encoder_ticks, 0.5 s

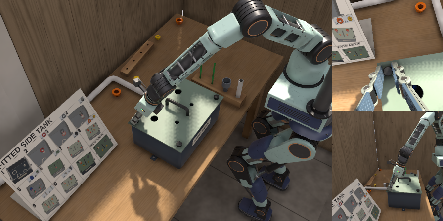R joints -59 50 -12 90 -23 25 67, 498 442 170, 44 5 -90, 10 -100 0, 20. Torso joints 338. Base. Camera -113 1114 1324, 36 -52 -78, -82 -57 -1
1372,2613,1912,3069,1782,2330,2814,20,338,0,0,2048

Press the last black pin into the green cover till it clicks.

1379,2611,1920,3064,1786,2342,2805,35,338,0,0,2048
